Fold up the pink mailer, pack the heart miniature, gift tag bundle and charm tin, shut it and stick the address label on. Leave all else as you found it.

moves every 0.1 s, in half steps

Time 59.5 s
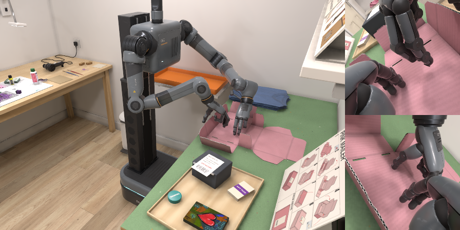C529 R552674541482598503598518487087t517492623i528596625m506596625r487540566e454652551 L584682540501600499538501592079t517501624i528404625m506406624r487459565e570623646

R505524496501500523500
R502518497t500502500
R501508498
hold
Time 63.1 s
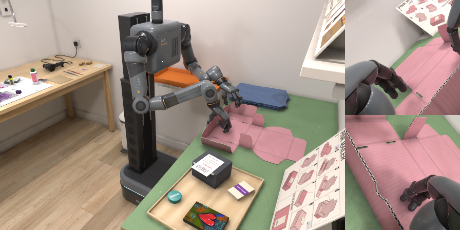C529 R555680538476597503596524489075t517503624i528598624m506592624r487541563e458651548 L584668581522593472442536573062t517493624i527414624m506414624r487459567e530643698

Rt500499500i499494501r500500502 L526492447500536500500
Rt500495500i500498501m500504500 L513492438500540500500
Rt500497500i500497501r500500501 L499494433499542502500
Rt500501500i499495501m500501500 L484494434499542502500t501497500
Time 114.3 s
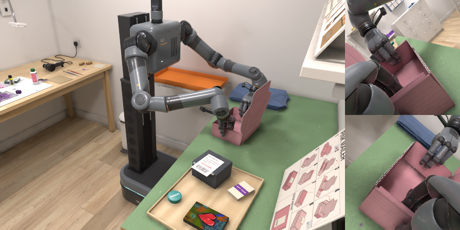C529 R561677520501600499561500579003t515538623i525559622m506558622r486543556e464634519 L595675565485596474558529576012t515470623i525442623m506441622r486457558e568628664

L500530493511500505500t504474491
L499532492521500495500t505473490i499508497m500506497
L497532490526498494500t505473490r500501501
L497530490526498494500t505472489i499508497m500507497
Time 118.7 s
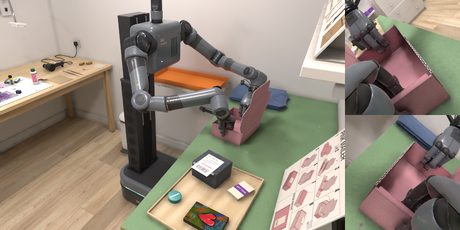C529 R561677520501600499562500579003t515538623i525559622m506558622r486543556e464634519 L596676565502600499561500579004t516466622i524446622m506445620r486457555e571624660

L495536489528500488500
L497534490519500494500
L497532493m500504499
hold
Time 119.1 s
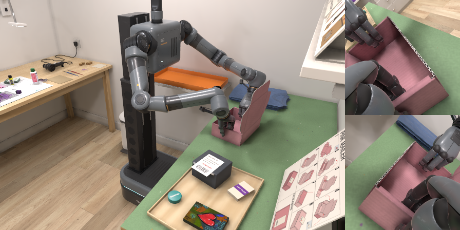C529 R561677520501600499562500579003t515538623i525559622m506558622r486543556e464634519 L596677564508599508560489579004t516466622i524447621m506446619r486457556e573623657

L499530494503500502500
hold
L499530494502500504500
L501520496497500508500
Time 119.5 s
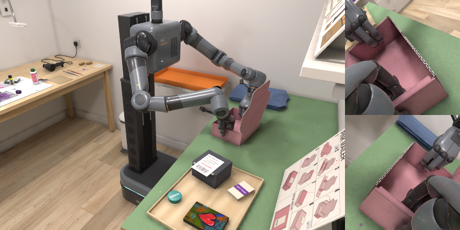C529 R561677520501600499562500579003t515538623i525559622m506558622r486543556e463634519 L596677564507599508560489579004t516466622i524446621m506446619r486457556e573622657

L504510498489500512500
L507504500476500520500
R498524499 L509502504464500529500
L508506503462500532500
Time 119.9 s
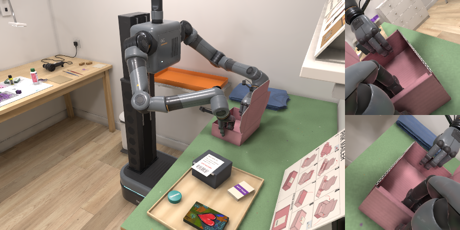C529 R561677520501600499561500579003t515538623i525559622m506558622r486543556e463634519 L596676565492599488561515578004t516466622i524445622m506444621r486456557e571625660

L504514501466498530500m500506496
L502528497479498519500
L500538493
L499540492510498500500m500506497r500501499
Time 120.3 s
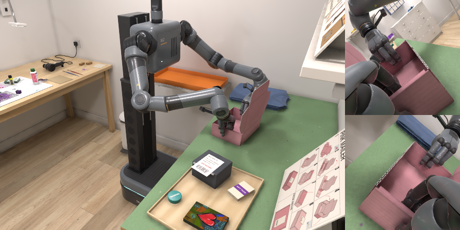C529 R560677520501600499562500579003t515538623i525559622m506558622r486543556e464634519 L597676565484595475560530574005t517466622i524445622m506444621r486455558e569628661

L497540490522496494500
R498524499 L495540489526496492500e510490490
L495540489529498491500r500501499e509488484
L495540489529500491500
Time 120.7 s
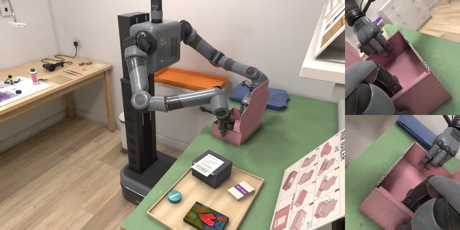C529 R560677520501600499562500579003t514538623i525559622m506558622r486543556e464634519 L596676565496599490561510579004t517465622i524445622m506444621r486457555e571625661

R498524499 L495538489527498490500
L495538489528498488500
L495538489528500488500
L497536490520500492500
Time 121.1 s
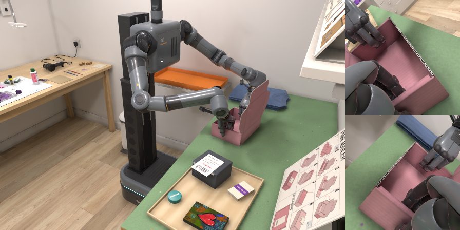C529 R560677520501600499562500579003t514538623i525559622m506558622r486543556e463634519 L596677564508599507561490579004t517466622i524446621m506445620r486457556e573622657

L497534493510500500500
hold
hold
R503520502497508510500 L501524496499500504500
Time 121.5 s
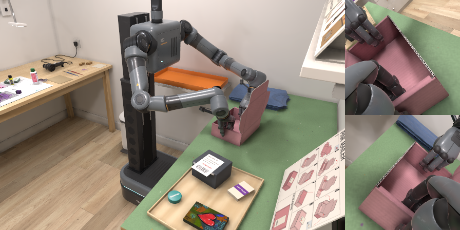C529 R560677520500600498562501578003t514538623i525559622m506558622r486543556e463634519 L596677564508599508560488579004t517466622i524446621m506445620r486457556e573622656

R505516506492514514500 L502514497496500509500
R502512504501510506500 L504510498491500513500
R502502501512504497500 L506500499486500512500
R502478501514502495500 L503476500490500507500
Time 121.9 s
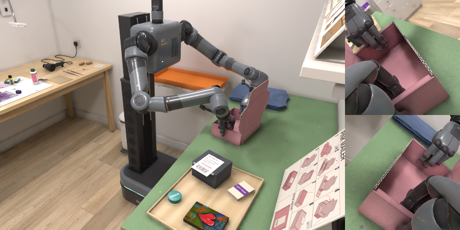C529 R560676520499600499566502575003t514538623i525559622m506558622r486543556e462635520 L597676564501600501561499579004t516465622i524445622m506444621r486456557e573623658

R504448505508500499500 L499446504496498505500
R510418520503494500500 L494418523499492502500
R517404535501486498500 L490408545499486502500t504474489m500508496
R522408541501484498500 L490412555499484502500
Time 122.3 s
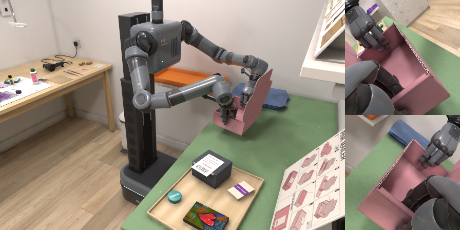C529 R563659524499600500561500579003t514539623i525559622m506559622r486543556e465631517 L596659571500600500556500583004t516464622i524444622m506443621r486456557e574620667

R523424536502486501500 L493428547500486500500
R516454522502490501500 L495458524502492501500
L495486504
hold
